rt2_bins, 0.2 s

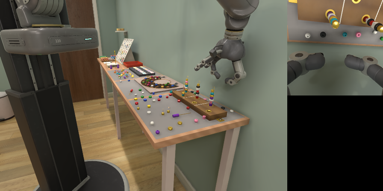R 630 377 939, -9 20 -98, -83 53 19, 29, tips 0 -28 158, 30 124 157, 0 25 160, -30 124 157. Base. Camera 693 -368 1138, -49 79 -36, 86 51 -3

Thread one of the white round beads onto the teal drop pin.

0 160 122 108 138 130 124 206 128 128 128 128 128 128 128 128 128 128 128 128 128 128 128
